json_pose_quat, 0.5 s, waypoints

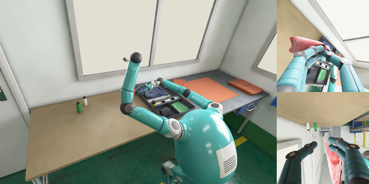R 603 196 986, 8 95 -30, -100 8 0, 29, tips 0 -24 146, 12 23 147, -12 23 146. L 534 305 1254, 68 -31 -67, 32 -69 65, 0, tips 0 4 143, 12 -6 145, -12 -5 145. Base. Camera -354 797 1727, 70 -45 -55, -49 -87 8
{"right": {"position": [0.603, 0.196, 0.986], "rotation": [0.433, -0.546, 0.594, 0.402], "gripper": 0.029, "thumb": [0.000, -0.024, 0.146], "index": [0.012, 0.023, 0.147], "middle": [-0.012, 0.023, 0.146]}, "left": {"position": [0.534, 0.305, 1.254], "rotation": [0.274, 0.868, 0.281, 0.304], "gripper": 0.000, "thumb": [0.000, 0.004, 0.143], "index": [0.012, -0.006, 0.145], "middle": [-0.012, -0.005, 0.145]}, "base": [0.000, 0.000, 0.000]}

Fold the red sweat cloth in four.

{"right": {"position": [0.595, 0.220, 0.975], "rotation": [0.480, -0.489, 0.623, 0.378], "gripper": 0.030}, "left": {"position": [0.534, 0.305, 1.255], "thumb": [0.000, -0.013, 0.133], "index": [0.012, 0.009, 0.138], "middle": [-0.012, 0.009, 0.138]}}
